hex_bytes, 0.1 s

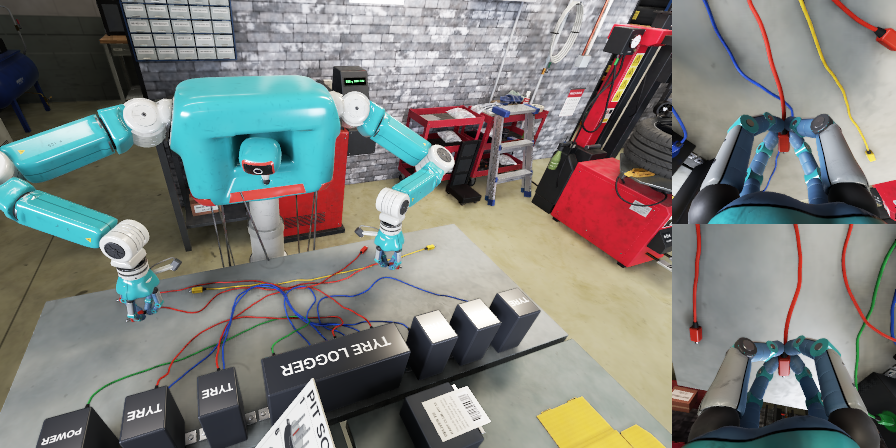R -428 682 525, -6 100 -5, -7 -6 -100, 12, tips 0 -9 120, 10 0 120, 0 16 122, -15 0 122. L 193 688 734, 8 100 -2, -56 6 83, 11, tips 0 9 121, 8 0 119, 0 -16 123, -15 0 123. Base. Camera 1591, 3 60 80, 100 -6 0

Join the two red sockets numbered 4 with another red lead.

9217F97D97EF7FC723FFF80080080080080080080080080080080080081F7B47E981B8048C4FFF800800800800800800800800800800800800800800800
